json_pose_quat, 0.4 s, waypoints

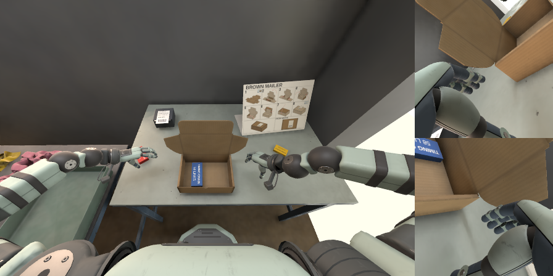R 390 -200 919, 0 0 -100, 86 51 0, 75, tips 13 -4 104, 18 83 105, 3 83 105, -10 83 102. L 434 280 897, 15 -33 -93, -42 84 -36, 81, tips 12 8 104, 18 -86 105, 3 -88 106, -11 -88 102. Base. Head 0 52. Camera 128 0 1465, 61 0 -79, 0 -100 0
{"right": {"position": [0.390, -0.200, 0.919], "rotation": [0.002, 0.496, 0.868, -0.001], "gripper": 0.075, "thumb": [0.013, -0.004, 0.104], "index": [0.018, 0.083, 0.105], "middle": [0.003, 0.083, 0.105], "ring": [-0.010, 0.083, 0.102]}, "left": {"position": [0.434, 0.280, 0.897], "rotation": [0.034, -0.223, 0.957, -0.180], "gripper": 0.081, "thumb": [0.012, 0.008, 0.104], "index": [0.018, -0.086, 0.105], "middle": [0.003, -0.088, 0.106], "ring": [-0.011, -0.088, 0.102]}, "base": [0.000, 0.000, 0.000], "head": [0.001, 0.908]}

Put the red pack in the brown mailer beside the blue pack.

{"right": {"position": [0.443, -0.284, 0.903], "rotation": [0.001, 0.675, 0.738, -0.002], "gripper": 0.074}, "left": {"position": [0.469, 0.314, 0.884], "rotation": [0.023, -0.257, 0.959, -0.113], "index": [0.018, -0.087, 0.105], "middle": [0.003, -0.087, 0.105], "ring": [-0.010, -0.088, 0.102]}}
